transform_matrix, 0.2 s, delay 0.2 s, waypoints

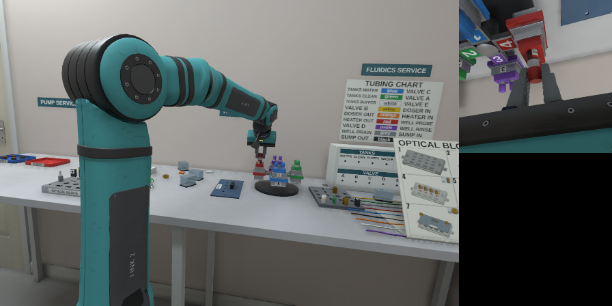R 610 -402 147, 57 -18 -80, 29 96 0, 18. Base. Camera -320 -126 312, 97 -15 -17, -14 -99 5
matrix: -0.770 0.293 0.567 0.610 0.233 0.956 -0.176 -0.402 -0.594 -0.003 -0.805 0.147; gripper: 0.018
base: 0.000 0.000 0.000

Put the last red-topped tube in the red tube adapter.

matrix: -0.771 0.293 0.566 0.610 0.234 0.956 -0.176 -0.402 -0.593 -0.003 -0.805 0.128; gripper: 0.015
